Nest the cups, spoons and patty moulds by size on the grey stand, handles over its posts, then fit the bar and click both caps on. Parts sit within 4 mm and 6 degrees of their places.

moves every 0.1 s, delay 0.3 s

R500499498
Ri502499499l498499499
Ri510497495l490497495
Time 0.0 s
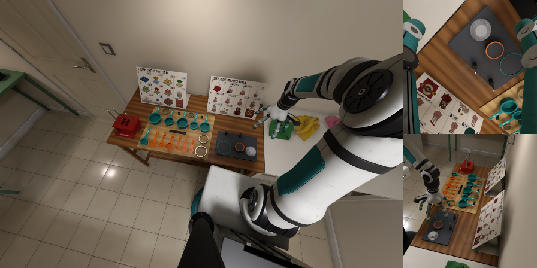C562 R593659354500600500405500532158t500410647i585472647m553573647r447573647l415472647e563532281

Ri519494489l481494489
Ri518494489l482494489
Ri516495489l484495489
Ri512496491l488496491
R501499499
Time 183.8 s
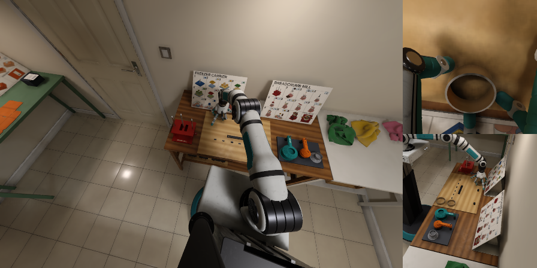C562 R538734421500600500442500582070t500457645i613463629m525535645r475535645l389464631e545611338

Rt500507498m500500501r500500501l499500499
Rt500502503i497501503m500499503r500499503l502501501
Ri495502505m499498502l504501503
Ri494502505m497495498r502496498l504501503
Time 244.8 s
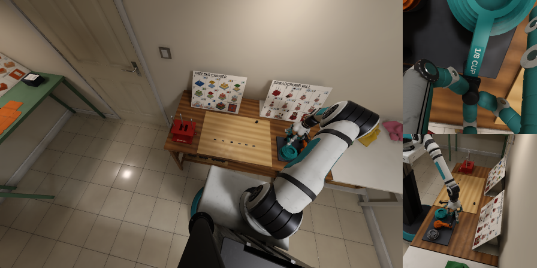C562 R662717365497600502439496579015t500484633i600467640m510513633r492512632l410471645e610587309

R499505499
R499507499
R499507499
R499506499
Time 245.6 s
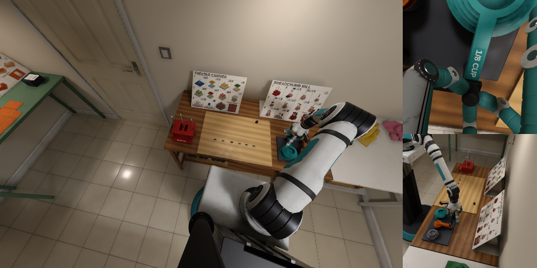C562 R662720365497600502439496579015t500484633i600467640m510513633r491512631l411471646e611589310

R498498498
R499496498r503496498
R499495498
R499495499t500506496m497494496r503497497
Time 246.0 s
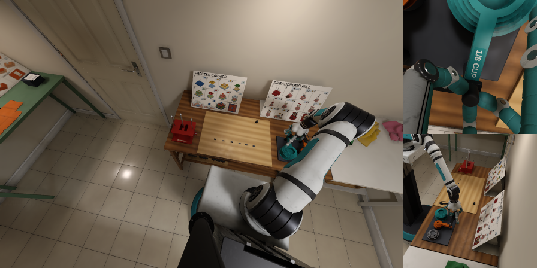C562 R662720366497600502439496579015t500484633i600467640m509513633r491512631l411471645e611589310

Rt500507495r503496496
R499496499
hold
R499496499
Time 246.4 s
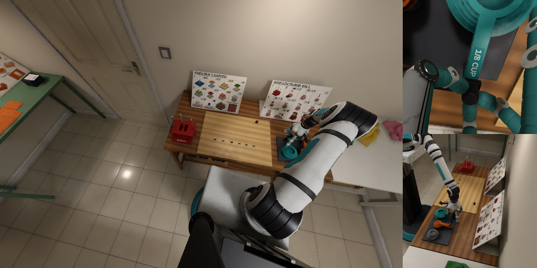C562 R662719365496600502439496579015t500484634i600467640m509513634r491512633l411471645e610588310

hold
R499499499
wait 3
R499499499
hold
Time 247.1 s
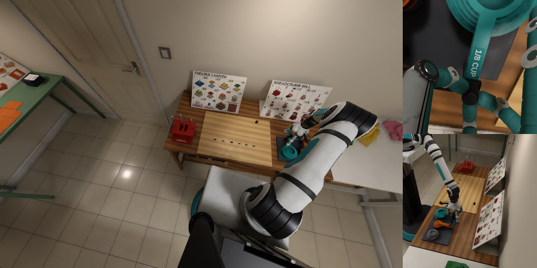C562 R662719365497600502439496579015t500484634i600467640m509513634r491512632l411471645e610588310

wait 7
Rt500504497m498496497r502498498
Rt500501500m500499500r500499500
Rt500499500m500501500r500501500
Rm500501500r500501500
Rt500499499m501501499r499501499
Rt500499499
Rt500495499i502500499m504504499r497504499l497499499
Rt500493499i506498495m504505499r496506500l489496494
Rt500495500i508497493m503504500l483495490
Rt500498500i507498495l485495490
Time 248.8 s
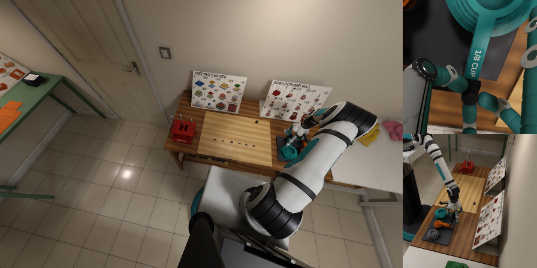C562 R662719365496600502439496579020t500482633i600467640m510514633r490514632l411471645e610588310

Ri507498495r500501501l487496491
Ri504499497
R500496499i504499496l495498496
R499490499
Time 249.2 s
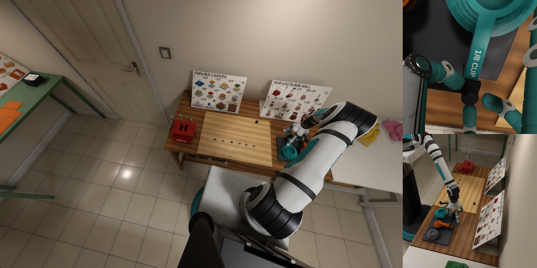C562 R662719365497600502439496579031t500476633i605466636m514519633r486519632l395466635e610588310

R496485501500501500500i504499497
R491483506i503499497l499500499
R484487513500502500500i504499497
R474496521499502500500i504499496
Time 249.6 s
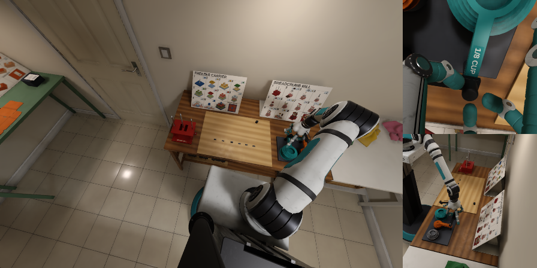C562 R662717365497600502440496580031t500476633i607465635m514519633r486519633l388463630e610587309

R467504527499502499500
R463509531500503499500i502499498
R461511532500503499500
R461512532500503500500
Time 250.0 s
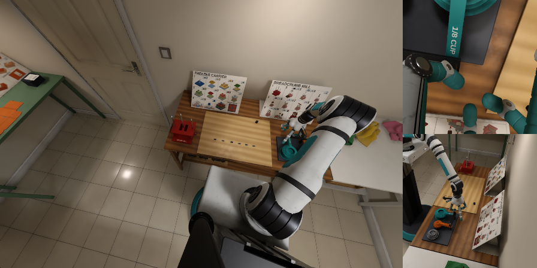C562 R654713372497600501442497581031t500476633i611464631m514519633r486519633l387463629e606584312

R462512532500502500500
R462513531500502499500
R462512531500503499500
R464511530500503500500
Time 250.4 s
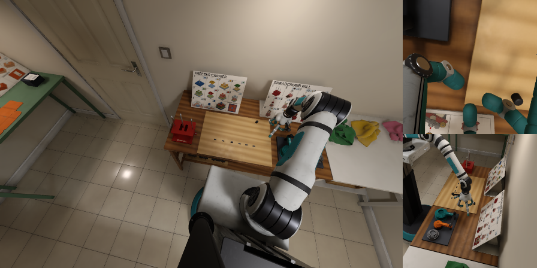C562 R638719386498600501446498584031t500476633i613463629m514519633r486519633l387463629e598588320

R468510526500503500500
R474510521500502499500
R481510515500502499500
R488509509
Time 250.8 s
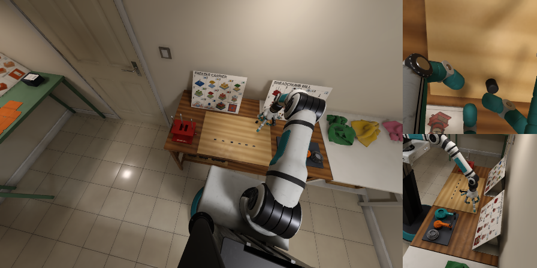C562 R622724400499600500449499586031t500476633i613463629m514519633r486519633l387463629e589596327

R495507504501501500500
hold
hold
hold
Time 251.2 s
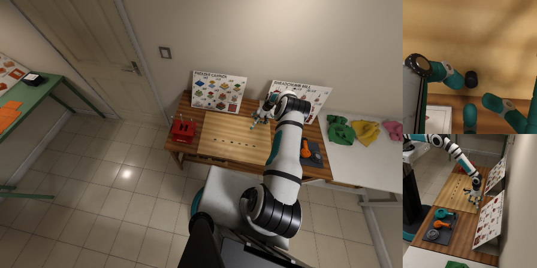C562 R615729406500600499451501587031t500476633i613463629m514519633r486519633l387463629e584603331

hold
hold
hold
R501499499
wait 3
R500504498
R500509497
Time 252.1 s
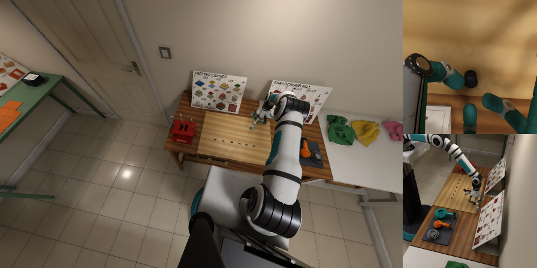C562 R615729406500600500451500587031t500476633i613463629m514519633r486519633l387463629e584604331

R500511497
R500509499
R500508499
R500507499
R500505499
